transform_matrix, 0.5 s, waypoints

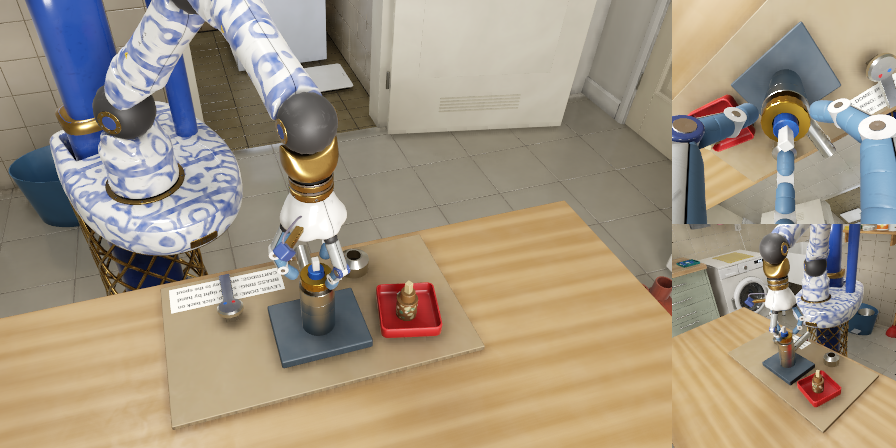R 562 85 159, 1 1 -100, -100 -1 -1, 53, tips 0 -34 145, 32 16 146, -28 18 146. Camera 1063 -245 781, -60 44 -67, 60 80 -1
matrix: 0.014 -1.000 0.006 0.562 -1.000 -0.014 0.014 0.085 -0.014 -0.006 -1.000 0.159; gripper: 0.053; thumb: 0.000 -0.034 0.145; index: 0.032 0.016 0.146; middle: -0.028 0.018 0.146

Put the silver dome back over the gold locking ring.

matrix: 0.430 -0.903 0.002 0.531 -0.903 -0.430 0.013 0.134 -0.010 -0.007 -1.000 0.215; gripper: 0.068; thumb: 0.000 -0.042 0.147; index: 0.037 0.021 0.146; middle: -0.036 0.022 0.146
